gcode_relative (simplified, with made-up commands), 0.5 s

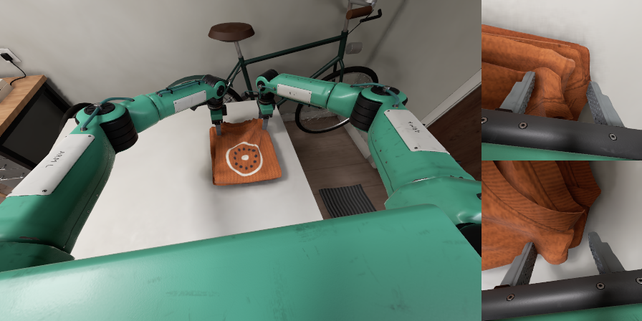R 727 -209 52, -1 0 -100, 100 1 -1, 67. L 725 5 52, -1 1 -100, 100 1 -1, 67. Base. Head -9 56. Camera 127 -12 647, 55 -8 -83, -15 -99 0

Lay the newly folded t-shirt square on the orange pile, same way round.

T1 G91 G1 X1.4 Y-0.1 Z-0.1 A0.0 B-0.4 C0.0 S70.5
T2 G91 G1 X1.1 Y-0.2 Z0.3 A0.0 B-0.4 C0.0 S70.4
